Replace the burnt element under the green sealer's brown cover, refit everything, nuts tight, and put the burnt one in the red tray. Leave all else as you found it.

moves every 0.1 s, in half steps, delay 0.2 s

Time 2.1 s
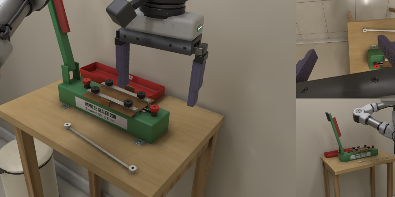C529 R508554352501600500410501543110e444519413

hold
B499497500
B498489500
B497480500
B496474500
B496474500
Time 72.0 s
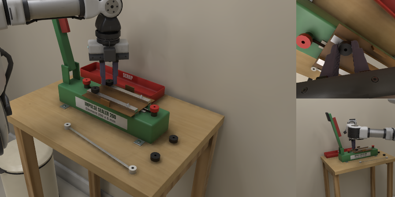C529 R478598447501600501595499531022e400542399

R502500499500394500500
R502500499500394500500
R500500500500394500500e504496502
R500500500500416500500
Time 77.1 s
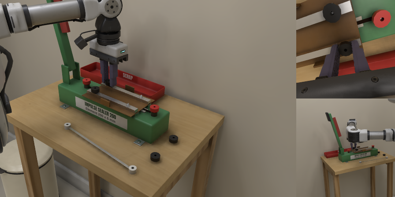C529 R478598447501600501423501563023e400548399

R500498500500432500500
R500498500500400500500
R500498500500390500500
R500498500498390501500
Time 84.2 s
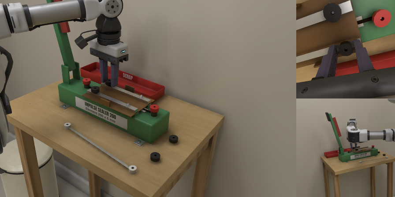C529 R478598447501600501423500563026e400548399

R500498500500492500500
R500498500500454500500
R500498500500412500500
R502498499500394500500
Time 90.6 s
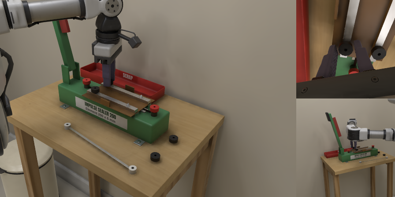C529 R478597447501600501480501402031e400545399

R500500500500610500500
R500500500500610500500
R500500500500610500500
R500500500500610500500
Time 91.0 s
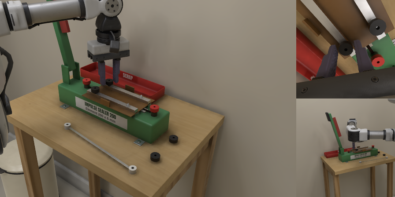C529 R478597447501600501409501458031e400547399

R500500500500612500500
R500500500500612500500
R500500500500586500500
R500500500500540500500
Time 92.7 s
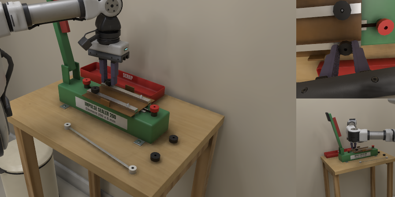C529 R478597447501600501406501535023e400548399

R500500500500392500500
R500500500498392501500
R500500500498392501500
R500500500500392500500e500498500
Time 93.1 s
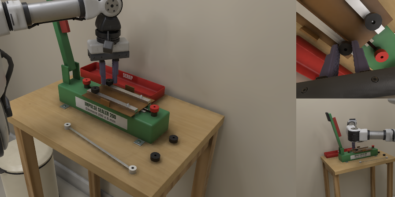C529 R478597447501600501406501465023e400547399

R500498500500392500500
R500498500500392500500
R500496500500392500500
R500496500500390500500
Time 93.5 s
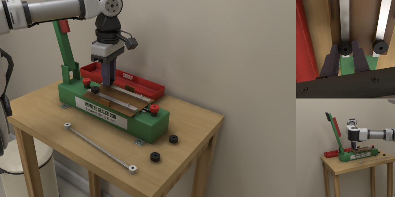C529 R478597447501600501471501404023e400546399

R500494500500390500500e500496500
R500494500500392500500
R500492500500392500500
R500492500500416500500
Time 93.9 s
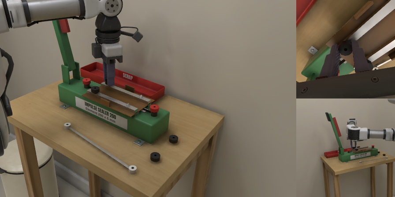C529 R478597447501600500550500414023e400544399

R500496500500460500500
hold
hold
hold
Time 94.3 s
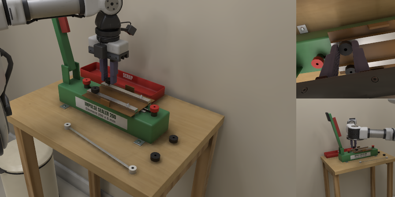C529 R478596447501600501585499447023e400543399

hold
hold
R502502499
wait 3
R500492500
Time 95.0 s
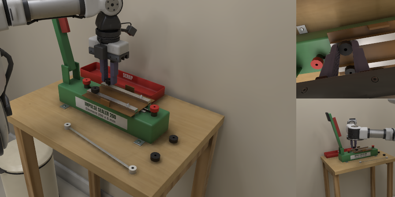C529 R478596447501600501585499447023e400543399

R500484500500502500500
R504476499500514500500
R512474493500526500500
R531478481498534501500
R548486471498536501500
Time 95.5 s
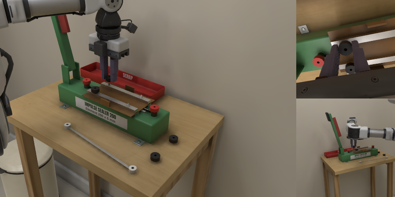C529 R478593447501600501582499443023e400541399

R560492467500538500500
R565496463500538500500
R567500462500538500500
R568500461502538499500
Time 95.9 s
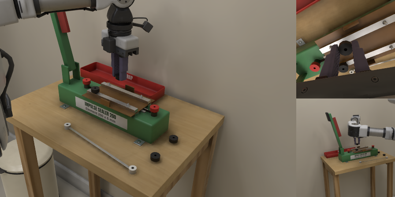C529 R488590441500600500564500423023e406540401

R569500462500536497500
R569500462499536498500e553508520
R567500462500538500500e555508519
R567500462500538500500
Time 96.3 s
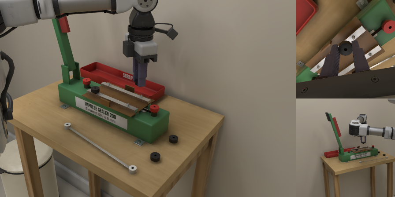C529 R502590432501600501539500408023e415540405

R567500462500538500500
R567502462500538500500
R567510462500538500500
R561520464500536500500
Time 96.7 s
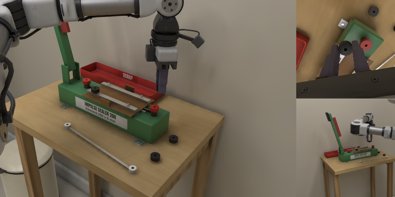C529 R517590423501600500511500401023e427540409

R545542473500536500500
R528562484499538498500
R514570495499538498500
R503568498500538500500
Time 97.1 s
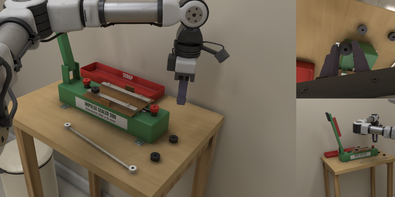C529 R530595416500600500483500401023e439543411

R500560500502538499500
R500552500502536499500
R500542500500526500500
R502534499500516500500
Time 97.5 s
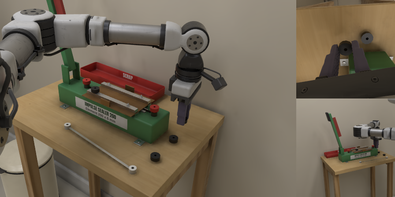C529 R531609415501600500455501411023e440550411

R500524500
R500516500
hold
hold
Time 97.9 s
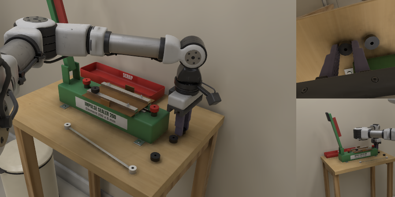C529 R531617415501600501443501418023e440554411

R500500500
hold
hold
hold
R500500500500500500513
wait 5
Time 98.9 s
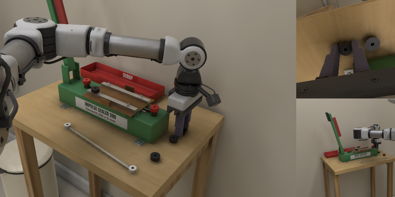C529 R531618415501600501443501418023e440554411

hold
hold
R500486500500504500500
R498468501500508500500
R498442501500518500500
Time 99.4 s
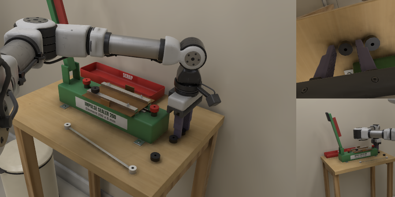C529 R531618415501600501443501418036e440554411

R498420501500528500500
R490408503500532500500
R475410507498534501500
R445436517498534501500
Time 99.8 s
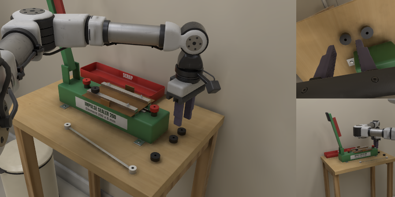C529 R531608415501600501435501424036e439548411

R418468525500532500500
R403488528500532500500
R402496527500534500500e413514478
R402502527498534501500
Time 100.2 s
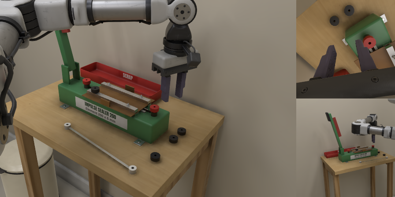C529 R520592418501600501416501445036e429541409

R402502529498534501500
R402500529500534500500
R403500528501534502500
R409500526501532502500
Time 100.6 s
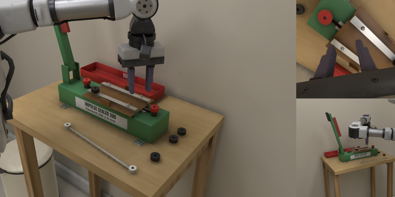C529 R498591425501600500405501468036e410544404

R415500524500532500500
R430502520498534501500
R445502517500534503500
R463504511501534502500
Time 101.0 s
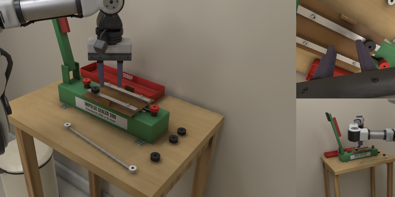C529 R478591431502600501400502493036e395546396

R478504507500532500500
R490502503500520500500
hold
hold
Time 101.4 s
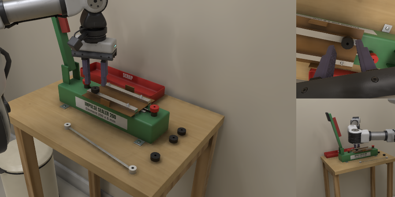C529 R469592434501600501402501519036e389547392

R501514502
R501528502
R501530502497498500500
R500522500
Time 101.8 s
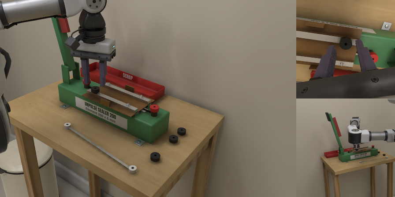C529 R469593434501600501402501521036e389547392

R500512500500500500500
hold
hold
R500500500500500500464
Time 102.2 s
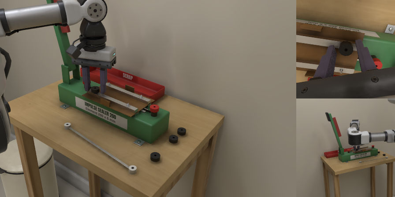C529 R469598434501600500402501521036e389550392

hold
hold
hold
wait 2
R500500500500498500500
